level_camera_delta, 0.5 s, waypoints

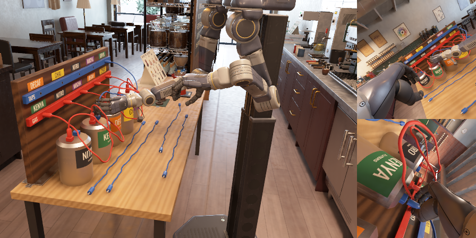R -351 494 1303, -98 12 16, -16 0 -99, 11, tips 13 32 124, 21 64 126, 4 52 125, -12 50 122, -27 53 109. L 32 336 1025, -40 88 26, 83 47 -31, 27, tips 15 -26 124, 21 -67 125, 4 -68 125, -13 -68 121, -27 -70 109. Base. Camera 734, 2 37 93, 100 -4 0

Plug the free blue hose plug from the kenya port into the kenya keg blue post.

R501502500500500500490t505531487i498479492m501492496r500500500l500499500 L500500500500500500501t500500500m500500500r500500500l500500500 B500500500
